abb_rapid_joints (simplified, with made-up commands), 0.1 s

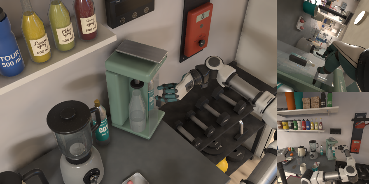R joints -88 -74 -80 94 2 74 -158, 754 -306 1160, 75 61 -26, -63 78 0, 24, tips 15 19 124, 15 74 126, 6 43 74, -10 40 66. Camera 80 324 2054, 57 -44 -69, -63 -77 -2
MoveAbsJ [-88.4,-74.0,-80.1,93.8,1.9,74.3,-158.5], v10, fine, tool0;
g_MoveTo 24.4;
Set_thumb [15.0,19.3,124.3];
Set_index [14.9,74.0,125.5];
Set_middle [6.2,43.5,74.0];
Set_ring [-10.1,39.9,65.5];

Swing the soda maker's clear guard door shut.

MoveAbsJ [-86.4,-72.4,-78.6,93.1,3.0,76.2,-156.7], v150, fine, tool0;
g_MoveTo 19.1;
Set_thumb [15.0,23.3,124.3];
Set_index [14.9,68.6,125.5];
Set_middle [6.1,43.5,73.6];
Set_ring [-10.1,39.9,64.9];
